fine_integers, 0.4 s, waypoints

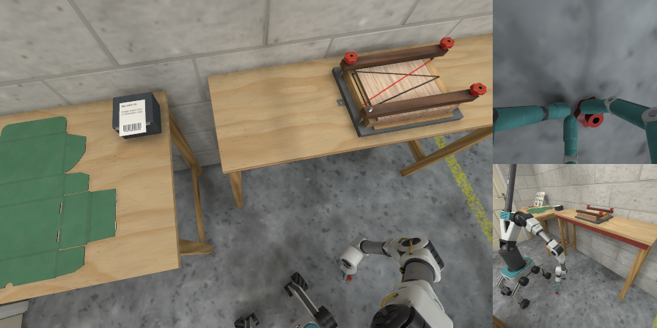R 87 -428 23, -40 -1 -92, -92 -3 40, 10, tips 0 -12 196, 13 6 199, -8 -1 196. Base. Head -34 69. Camera 496 -39 1442, 30 -20 -93, -56 -83 0
8738,-42780,2265,20240,-19586,-4125,1016,0,-1233,19583,1262,598,19899,-809,-96,19606,0,0,0,-5993,12002

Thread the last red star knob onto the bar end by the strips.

8739,-42775,2263,20241,-19586,-4125,2048,0,-1969,19949,1328,684,19875,-1309,704,19906,1,2,-1,-5990,12001
